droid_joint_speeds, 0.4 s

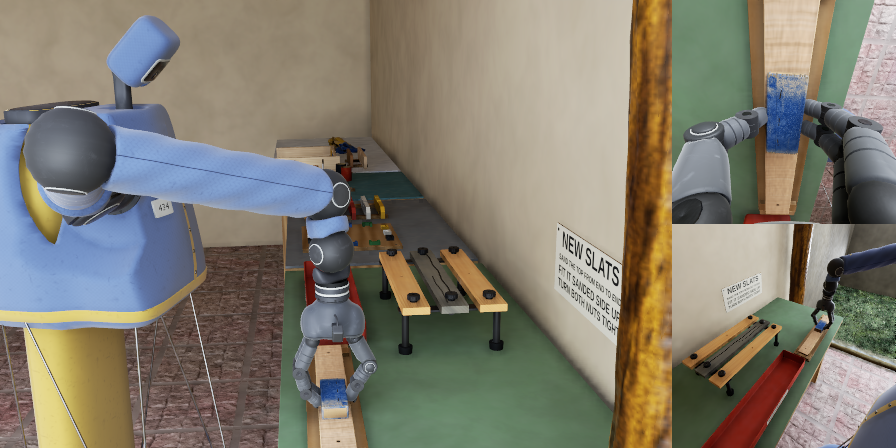R joints 122 59 -129 119 -73 9 -50, 632 -405 52, -1 1 -100, -96 -27 1, 40, tips 0 -31 175, 15 32 177, -15 31 177. Torso joints 599. Base. Camera 925 -1608 650, -22 95 -23, 97 22 -3

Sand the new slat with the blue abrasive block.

[0.02, 0.22, -0.02, -0.38, -0.13, 0.03, -0.58, 0.84, 0.000, 0.000, 0.000, 0.000, 0.000, 0.000, 0.000, 0.000, 0.000, 0.000, 0.000, 0.000, 0.000]
